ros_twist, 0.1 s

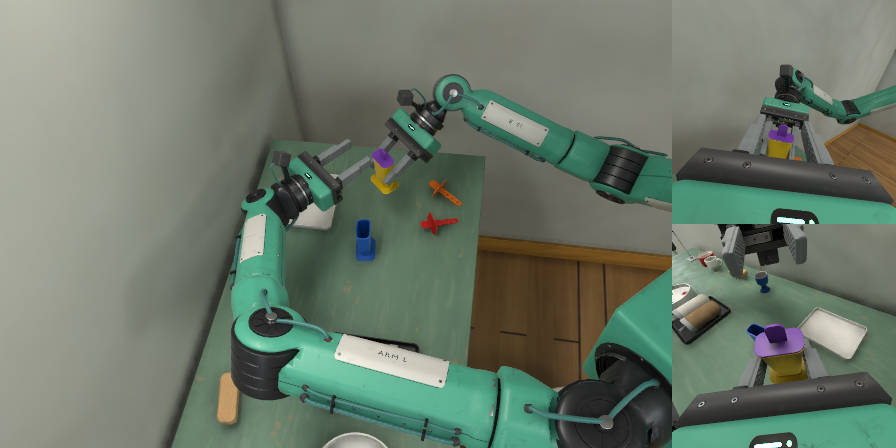R 702 110 140, 0 85 -53, 100 1 2, 45. L 702 167 232, 6 -100 0, -100 -6 1, 50. Camera 26 546 1140, 51 -24 -82, -55 -83 -11

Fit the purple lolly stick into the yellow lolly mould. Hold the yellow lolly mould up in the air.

right_twist: {linear: {x: 0.004, y: 0.007, z: -0.148}, angular: {x: 0.00, y: 0.00, z: 0.00}}
right_gripper: {position: 0.035}
left_twist: {linear: {x: 0.000, y: 0.115, z: 0.006}, angular: {x: 0.59, y: 0.14, z: 0.30}}
left_gripper: {position: 0.050}
